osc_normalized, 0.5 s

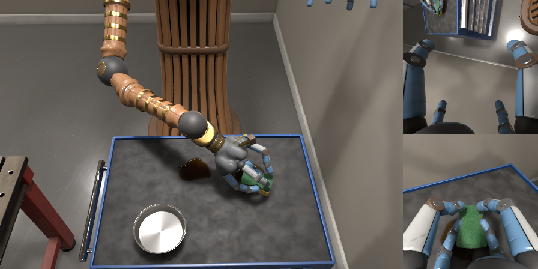R 811 212 1005, 28 76 -59, 52 -63 -57, 49, tips 0 -32 179, 32 0 178, 4 37 181, -37 -2 181. L 271 522 1283, 56 -9 -83, -58 -75 -31, 195, tips 0 110 179, 110 0 179, 0 -110 179, -110 0 179. Camera 1364 8 1917, -62 2 -78, 2 100 0

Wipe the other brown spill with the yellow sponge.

[-0.312, 0.044, -0.008, 0.000, 0.000, 0.000, 0.68, 0.000, 0.000, 0.000, 0.000, 0.000, 0.000, -0.022, -0.032, -0.017, 0.028, 0.007, -0.018, -0.005, 0.002, 0.000, 0.000, 0.000, 0.000, -1.00, 0.000, 0.000, 0.000, 0.000, 0.000, 0.000, 0.000, 0.000, 0.000, 0.000, 0.000, 0.000]
